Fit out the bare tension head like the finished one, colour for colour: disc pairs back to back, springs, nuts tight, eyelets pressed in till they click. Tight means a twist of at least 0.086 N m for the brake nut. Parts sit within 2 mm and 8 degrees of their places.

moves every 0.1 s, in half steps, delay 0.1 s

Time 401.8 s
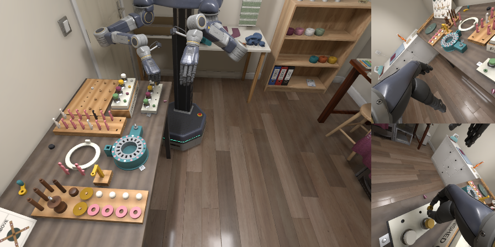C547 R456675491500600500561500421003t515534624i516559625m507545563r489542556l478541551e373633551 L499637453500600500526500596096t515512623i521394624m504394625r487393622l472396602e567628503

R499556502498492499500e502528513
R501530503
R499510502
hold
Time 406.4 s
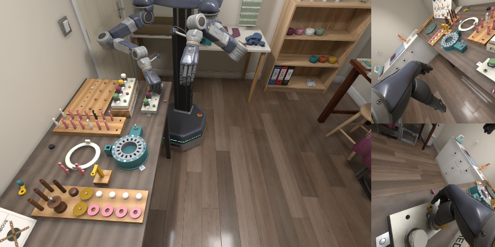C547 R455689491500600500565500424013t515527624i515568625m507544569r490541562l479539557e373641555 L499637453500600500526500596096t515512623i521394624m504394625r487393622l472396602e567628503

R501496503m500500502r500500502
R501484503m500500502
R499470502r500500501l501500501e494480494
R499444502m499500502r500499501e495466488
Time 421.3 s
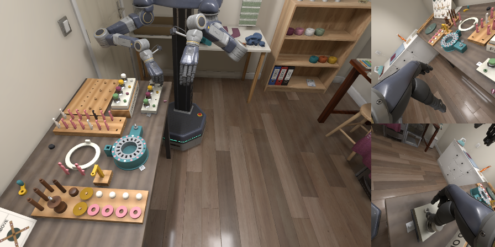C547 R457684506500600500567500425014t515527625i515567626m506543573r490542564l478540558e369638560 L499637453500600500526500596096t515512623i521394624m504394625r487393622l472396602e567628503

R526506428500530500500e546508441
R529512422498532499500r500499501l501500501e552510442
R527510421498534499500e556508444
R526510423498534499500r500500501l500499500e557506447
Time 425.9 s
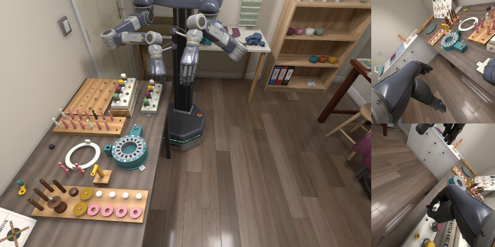C547 R467666477500600500522500403003t515534625i516559626m506545562r490542556l478541551e390628534 L499637453500600500526500596096t515512623i521394624m504394625r487393622l472396602e567628503

R480460503500506500500
R457430504500514500500
R428440506500516500500
R405466507500516500500e448488540
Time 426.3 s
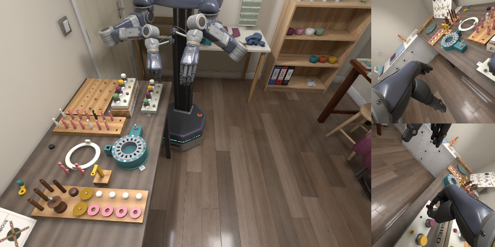C547 R461656477500600500516500401003t515534625i516559626m506545562r490542556l478541551e388625535 L499637453500600500526500596096t515512623i521394624m504394625r487393622l472396602e567628503

R393486507500518500500e443496551
R391498506500518500500e444506556
R393502507500516500500e449512559
R393502507499516502500e457512558
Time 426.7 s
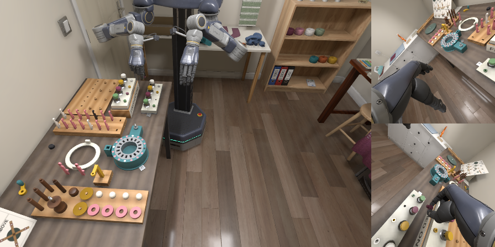C547 R437654478501600500503500400003t515534625i516559626m506545562r490542556l478541551e375624546 L499637453500600500526500596096t515512623i521394624m504394625r487393622l472396602e567628503

R395502508499516502500e461510558
R396502507500516500500e466510557
R394502506500516500500e473510554
R393502507500516500500e476508553
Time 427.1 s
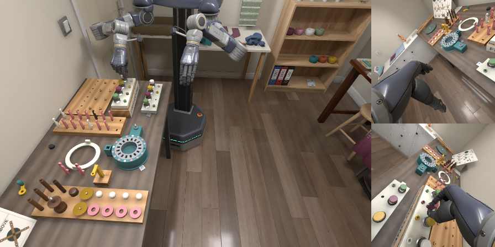C547 R414654479500600500491500400003t515534625i516559626m506545562r490542556l478541551e366627559 L499637453500600500526500596096t515512623i521394624m504394625r487393622l472396602e567628503

R393502507500518500500e480508548
R396502507500518500500e483502543
R396502507499516502500
R393502507501516503500
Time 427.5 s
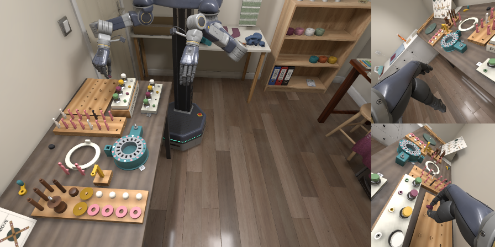C547 R390655480501600500478500403003t515534625i516559626m506545562r490542556l478541551e361628571 L499637453500600500526500596096t515512623i521394624m504394625r487393622l472396602e567628503

R394502506500516500500
R399510506500516500500e494504528
R409532507499518502500e496508523
R424556506499518502500
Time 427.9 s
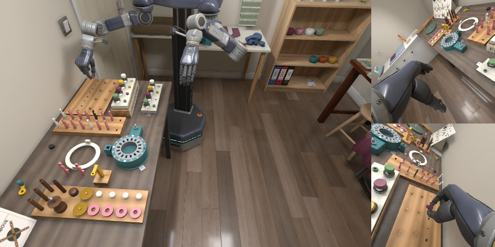C547 R367657481500600500466500406003t515534625i516559626m506545562r490542556l478541551e359630578 L499637453500600500526500596096t515512623i521394624m504394625r487393622l472396602e567628503

R452582504500516500500
R480596503500516500500
R496602503499516502500e515548506
R501596503499516502500
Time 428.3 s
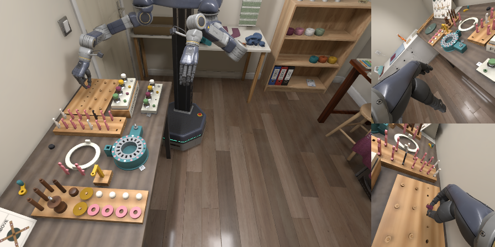C547 R358676482501600500454501411003t515534625i516559626m506545562r490542556l478541551e360638582 L499637453500600500526500596096t515512623i521394624m504394625r487393622l472396602e567628503

R504576502500512500500
R504556502500508500500
R502530501
R502510501
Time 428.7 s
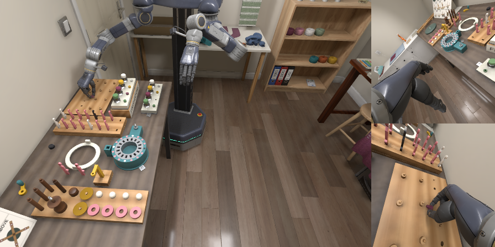C547 R358692482501600500447501415003t515534625i516559626m506545562r490542556l478541551e364647583 L499637453500600500526500596096t515512623i521394624m504394625r487393622l472396602e567628503

hold
Rt502511497i501492498r499501500
hold
hold
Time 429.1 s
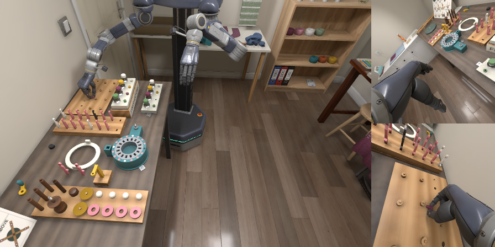C547 R358692482500600500447500415003t516534625i516558626m506545562r490543556l478542551e364647583 L499637453500600500526500596096t515512623i521394624m504394625r487393622l472396602e567628503

Rt501506499i501496499
Rt499500500i500500499r501500500
Rt500499500i500502500
Rt499497500i499503500
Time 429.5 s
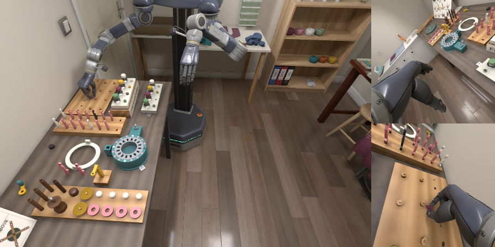C547 R358692482500600500447500415005t516533625i516559626m506545562r490543556l478542551e364647583 L499637453500600500526500596096t515512623i521394624m504394625r487393622l472396602e567628503

Rt500496500i500504500
Rt499492500i499509500m500500502r499499502l500499501
Rt499492500i499509500m500497504l501497503
Rt499492500i499509500m500499505r500498506l501498505
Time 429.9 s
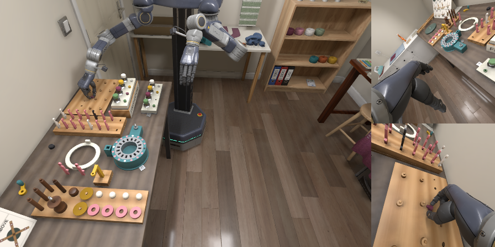C547 R358692481500600500447500415010t515530624i515564625m506545563r490542557l478541552e364647583 L499637453500600500526500596096t515512623i521394624m504394625r487393622l472396602e567628503

Rt499493500m500499508r500499504l500499503
Rt500495500l500500502
R501500503497500496500t500499500i500501500m500500506r500499505l500500504
R498498504492500489500t501508499i501495499m500501502r500499504
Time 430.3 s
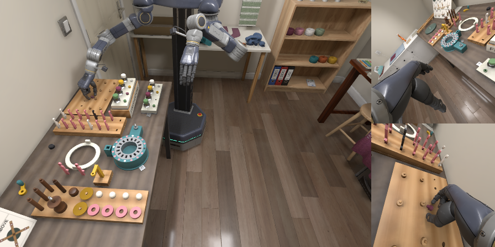C547 R358692481500600500447500415017t515524624i515569625m506543572r490541562l478539556e364647583 L499637453500600500526500596096t515512623i521394624m504394625r487393622l472396602e567628503

R497498505487500482500t502518496i502485496m500501499r500500501l501501500
R494498506484500475500t503528491i504475492m500500497r500500497l501501497e504514525
R494496506482500470500t502524491i503478492m500500497r500500497e506518526
R494498506481500469500t501514496i501487496m500500497r500500497l501500498e512524525
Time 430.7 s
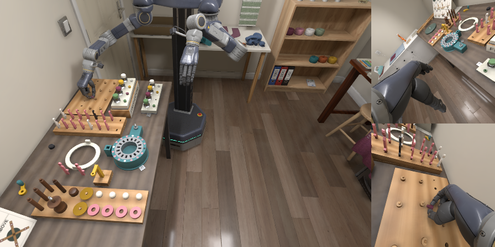C547 R357692482516598490447500415001t516536622i517560623m507544571r490540563l479540556e365650587 L499637453500600500526500596096t515512623i521394624m504394625r487393622l472396602e567628503

R497500505479500468500t501505499i500496499m500500497r500500497l500500498e515528522
R497500505479500468500t501497501i500503501m500500497l500500498
R495502504481500469500t500496501i500504501m500500497r500500497l500500498
R495502504480500471500t500496501i500504501r500501499l500501499
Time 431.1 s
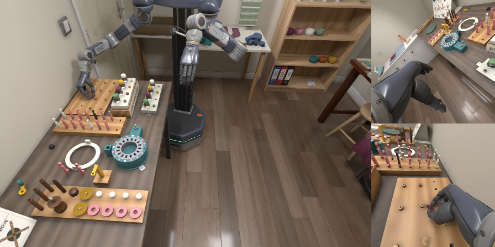C547 R357692482539589476447500415004t516534623i516562624m507544567r490540560l479540554e368656593 L499637453500600500526500596096t515512623i521394624m504394625r487393622l472396602e567628503

R497504505481500472500t499496501i499502501m500500501r500502500l500500501
R497504505484500475500t499495501i499503501m500500505r500500505l500499504
R500502504488500480500t499495500r500499504
R501502503492500486500t499494500r500500502
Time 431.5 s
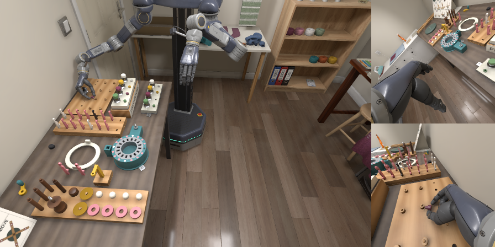C547 R357692482556575465447500415010t516530624i515566625m507544569r490540562l478539556e372662594 L499637453500600500526500596096t515512623i521394624m504394625r487393622l472396602e567628503

R502502501495500493500m500500502r500500502l500500502
Rt500496501m499500502
Rm499500502r500500502l500500502
Rt499497501m500500502r500500502
Rm500500502
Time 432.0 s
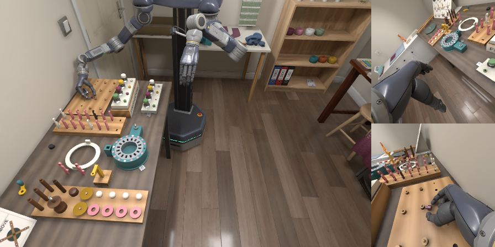C547 R357692482560571462447500415014t516526624i515566626m506543573r490540565l478539559e374664594 L499637453500600500526500596096t515512623i521394624m504394625r487393622l472396602e567628503

R504502500500498500500t499498501
R505504498500496500500l501500500
R506506497
R509506496t498499500
R509508496
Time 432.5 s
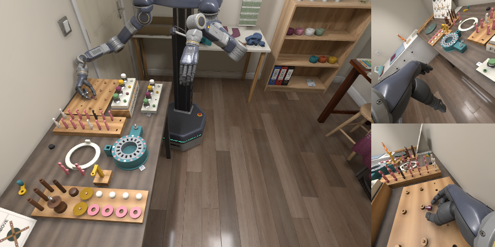C547 R357692482560571463448500415015t516526625i515567626m506543574r491540566l479539559e374664593 L499637453500600500526500596096t515512623i521394624m504394625r487393622l472396602e567628503

hold
Rt498500500
hold
Rt497501500
R507506499t497501499
R504504500t497502499
R502502501
hold
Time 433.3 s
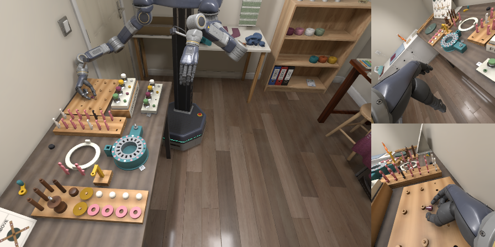C547 R357692482561571464448500414015t515525624i515567626m506543574r491540566l479539559e374664593 L499637453500600500526500596096t515512623i521394624m504394625r487393622l472396602e567628503

hold
Rt498505500i500495500
Rt499505500i500494500
Rt500505500i501493500
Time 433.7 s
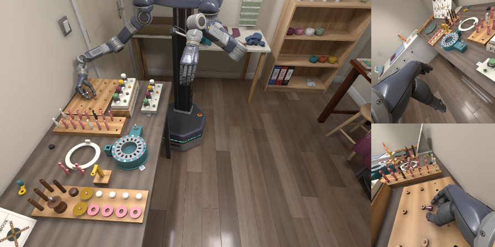C547 R357692482561571464448500414013t515526625i515565626m506543574r491540566l479539559e374664593 L499637453500600500526500596096t515512623i521394624m504394625r487393622l472396602e567628503

Rt500507500i501494500
Ri501494500
Rt499507500i501494500
Rt498508499i500493500
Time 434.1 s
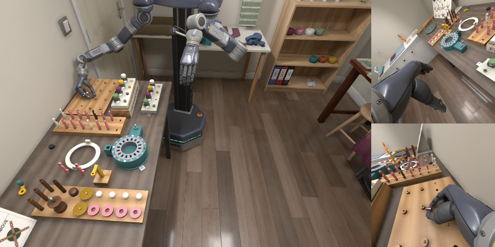C547 R357692482561571464448500414007t517529626i516557626m506543574r491540566l479539559e374664593 L499637453500600500526500596096t515512623i521394624m504394625r487393622l472396602e567628503

Rt499507498i500496498
Rt499511496i501492496m500500498r500500498l500500499
Rt499514495i502489495m500500497r500500497l500500497
R500500500m500500497
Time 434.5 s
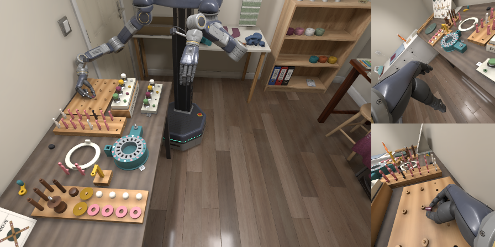C547 R357692482561571464448500414005t517530625i516556625m506544573r491540565l479539559e374664593 L499637453500600500526500596096t515512623i521394624m504394625r487393622l472396602e567628503

R500492500m500500497r500500497l501500497
R502482501501500503500t499513497m500500497r499500497
R506462501502498505500t500509498i501492498m500500497l501501498e484480505
R511448501501498507500t501506499i501495499m500500497r500500497l500501498e478474506
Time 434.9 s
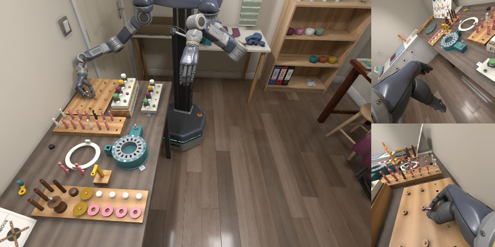C547 R357690481560572464449500414004t515531625i516556626m506544569r490540561l479539555e373663593 L499637453500600500526500596096t515512623i521394624m504394625r487393622l472396602e567628503

R508462502i501494498m500500497r500501498e487484502
Rm500500499
Rr500501500
hold
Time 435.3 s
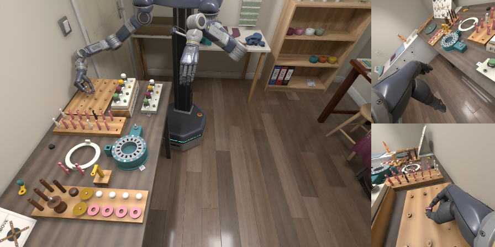C547 R358684481558573465449499414005t516531625i516556626m506544567r490541559l479540553e371660594 L499637453500600500526500596096t515512623i521394624m504394625r487393622l472396602e567628503

R504494502502500501500
R515474501503498511500
R525448500506496519500
R537426500508494527500
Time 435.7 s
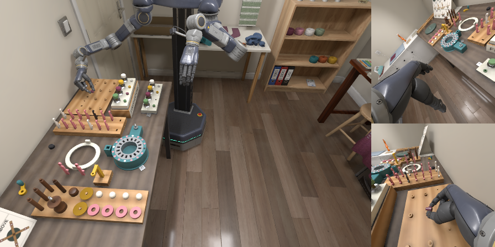C547 R360680481555577467450498413005t516531625i516556626m506544567r490541559l479540554e370659594 L499637453500600500526500596096t515512623i521394624m504394625r487393622l472396602e567628503

R544414499509492533500t501508498i501493498l500500501
R549410497510492535500t501509498i501492498e462430482
R552412497510492535500t501510497i501491497m500500499r499501499l500501499e464422474
R564424496508492534500t501511497i502490496m500501498r499501498e474428465
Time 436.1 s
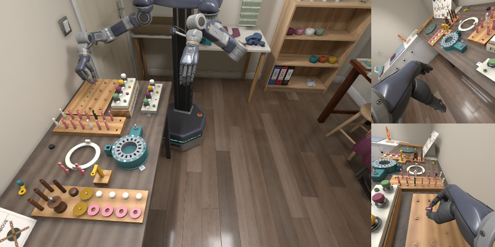C547 R369663481535590475456492410004t516531625i516556626m506544567r490541560l479540554e363647593 L499637453500600500526500596096t515512623i521394624m504394625r487393622l472396602e567628503

R578440495508492534500t501512497i502489496m500500497r500501498l500501498e482432454
R590462495511492534500i502489496m500500497r500501498e490440444
R597482494511492534500m500500498r500501498l500500499e499444431
R602494492508490534500l500500499e507448424
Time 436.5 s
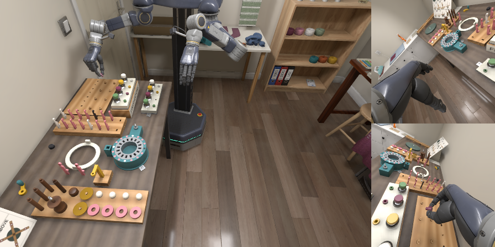C547 R385652480511598484464489407004t516531625i516556626m506544564r490542557l478542552e358632584 L499637453500600500526500596096t515512623i521394624m504394625r487393622l472396602e567628503

R602498492508490534500
R601500494510492535500
R601500494510492535500
R604498493508492534500e560450391
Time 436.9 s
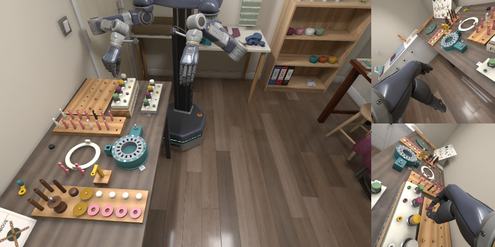C547 R406652478485598491474487404004t516531625i516556626m506545563r490543556l478541551e362621565 L499637453500600500526500596096t515512623i521394624m504394625r487393622l472396602e567628503

R601500494509494533500e578454392
R601500494511492534500e590460399
R601500494510492535500t501510497i501491497e605466405
R601502494510492535500t501507498i501494498e615478415
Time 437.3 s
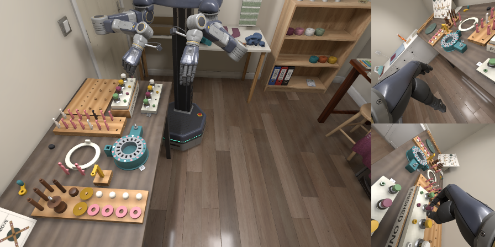C547 R428652477461592496483488402004t516531625i516556626m506545563r490543556l478541551e379611542 L499637453500600500526500596096t515512623i521394624m504394625r487393622l472396602e567628504

R600506496508492534500t501506498i501495498m500500502r500499502l501500501e619484429
R593526497508492534500i501494498m500500503r500499503l501499502e618496444
R582546497509492533500l501499502e613514457
R556574499507494520500m500499502r500500502l500499502e581536474
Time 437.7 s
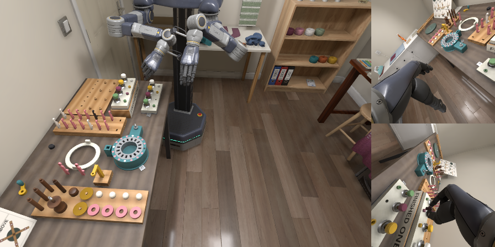C547 R448655475438578499491492401005t517531625i516557626m506545566r490542558l479541553e404607526 L499637453500600500526500596096t515512623i521394624m504394625r487393622l472396602e567628503

R531594501502496508500e544550486
R514602503e528560495
R510596503t500506499m500500501e522556498
R507576504i501493498e516540500
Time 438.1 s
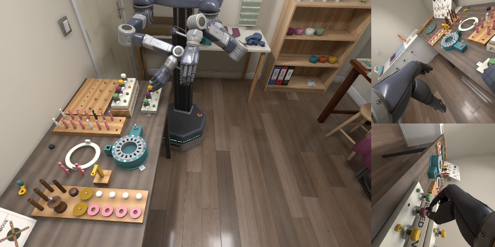C547 R455675475432573500493494400004t517531625i516557626m506544567r490542560l478540554e417617522 L499637453500600500526500596096t515512623i521394624m504394625r487393622l472396602e567628503

R504552502
R502528501t500507498i501493498
R500516504i501494498
R498506504
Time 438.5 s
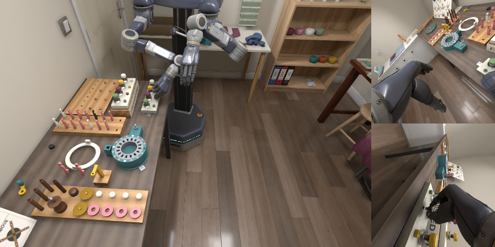C547 R456686475432574500493494400004t516531625i516557626m506544568r490542560l478540554e420624522 L499637453500600500526500596096t515512623i521394624m504394625r487393622l472396602e567628503

Rt500506499
hold
hold
R500500500507500499500
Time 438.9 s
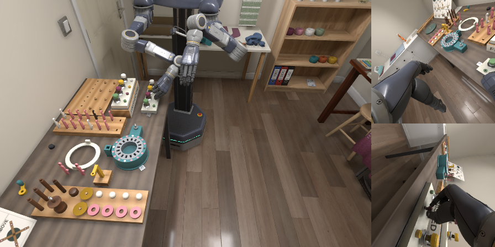C547 R456687475433574500493493400004t516531625i516557626m506544568r490542560l478540554e420625522 L499637453500600500526500596096t515512623i521394624m504394625r487393622l472396602e567628503

R498502499515500497500
R499504497517500498500
R499506497516500500500
R500504500512500500500
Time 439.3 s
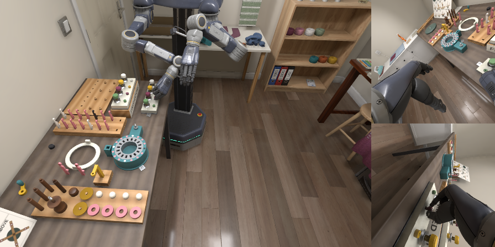C547 R456687475433574507493504400004t516531625i516557626m506544568r490542560l478540554e420625522 L499637453500600500526500596096t515512623i521394624m504394625r487393622l472396602e567628503

R499502502508500498500
R498502499
R496502498
R497500501495500502500
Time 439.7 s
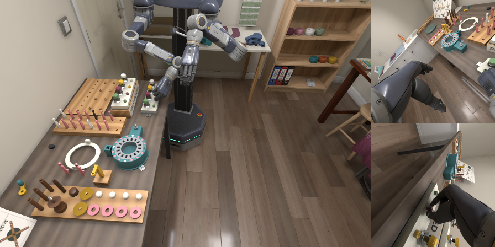C547 R456688474434574512493510401004t516531625i516557626m506544568r490542560l478540554e421625522 L499637453500600500526500596096t515512623i521394624m504394625r487393622l472396602e567628503

R499500502490500501500
R500500504486500501500
R499500506481500501500e500500500
R498500508484500500500
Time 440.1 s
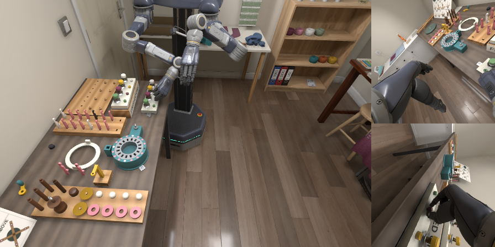C547 R456689474433574505493501400005t516530625i516556626m506544568r490542560l478540554e421626522 L499637453500600500526500596096t515512623i521394624m504394625r487393622l472396602e567628503

R498500508488500500500
R499500506493500501500
hold
R499500502
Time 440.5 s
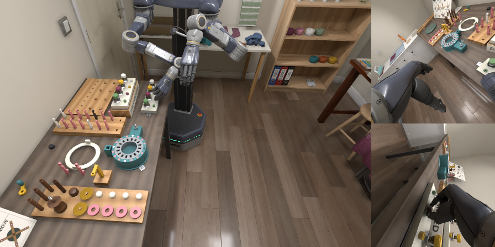C547 R456689475433574500493493400004t515531625i516556626m506544568r490542560l478540554e421626522 L499637453500600500526500596096t515512623i521394624m504394625r487393622l472396602e567628503

hold
hold
Rt502507498
hold
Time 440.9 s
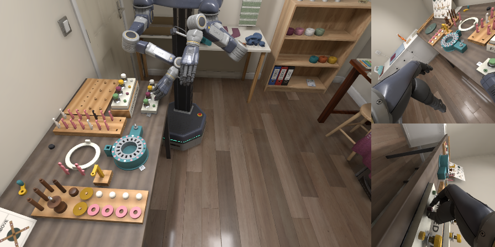C547 R456689475433574500493494400005t515531625i516556626m506544568r490542560l478540554e421626522 L499637453500600500526500596096t515512623i521394624m504394625r487393622l472396602e567628503

R496500503
hold
hold
R497502501t503509498i501492498m500500499
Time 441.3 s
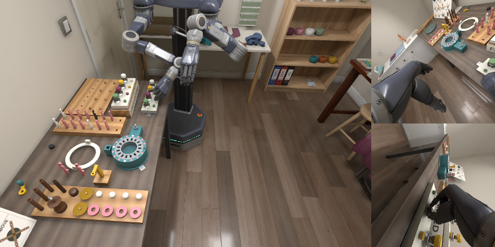C547 R456689475433574500493494400004t516531625i516557626m506544568r490542560l478540554e420626522 L499637453500600500526500596096t515512623i521394624m504394625r487393622l472396602e567628503

Rt503510498i501491498m500500498r500500499l501501499
R498504504i501490497m500500497r500501498l501501498
Rt503512497i502489496r500501497
Rt504512497m500501498l500501498
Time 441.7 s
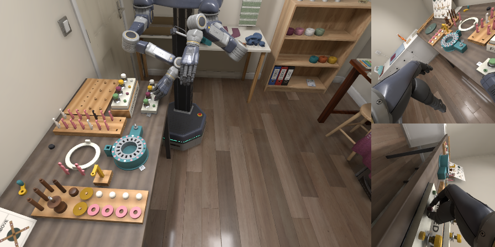C547 R456689475433574500493494400004t515531625i516556626m506544566r490542559l479541553e421626522 L499637453500600500526500596096t515512623i521394624m504394625r487393622l472396602e567628503

R496502503m500501498
Rt504509498i501492497
Rt501503499i500497499m500499500
Rt500499500i500501500m500499501r500500501l500499501
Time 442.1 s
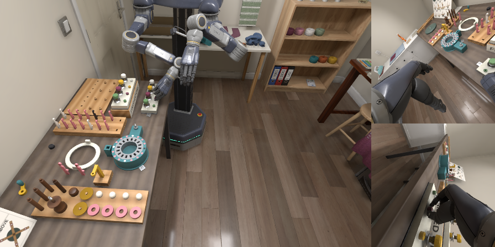C547 R456689475433574500494494400004t515531625i516556626m506545563r490543557l478542551e421626522 L499637453500600500526500596096t515512623i521394624m504394625r487393622l472396602e567628503

Rt500498500i500502500
Rt500496500i499503500m500500501
Rt501495500i500504500
Rt501492500i499509500m500499503r500498503l501499502
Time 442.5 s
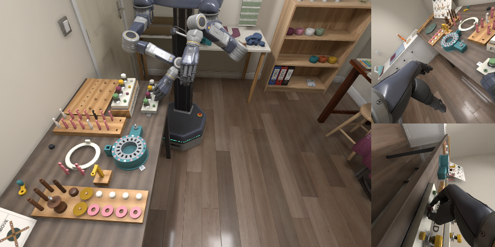C547 R456689475433574500493494400008t514529624i516559626m507544565r490543558l478541552e420626522 L499637453500600500526500596096t515512623i521394624m504394625r487393622l472396602e567628503

Rt502493500m500498504r500498504l501498503
Rt502494500i499505500m500500507r500499502l501499505
Rt503496500r500500502
R499498502r500500502l500500503
